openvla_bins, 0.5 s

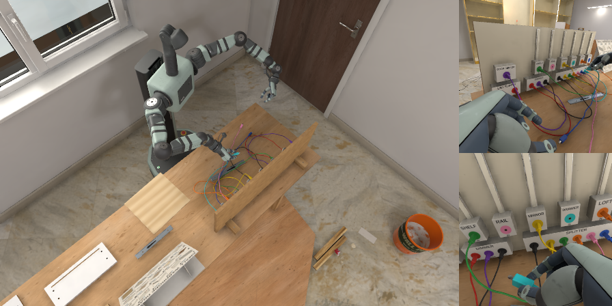R 31 7 1956, 66 -6 75, 29 94 -18, 2, tips 14 29 104, 13 50 105, 6 37 54, -8 35 48. L 216 -341 2127, -70 64 32, -52 -76 39, 15, tips 13 -20 104, 13 -59 105, 6 -37 62, -8 -34 55. Base. Camera 1892, 5 -48 -88

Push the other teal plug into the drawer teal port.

121 179 103 172 167 216 0 129 128 128 128 128 129 128 128 128 128 128 128 128 128 128 128 128 128 46 128 128 128 128 128 128 128 128 128 128 128 128 128 128 128
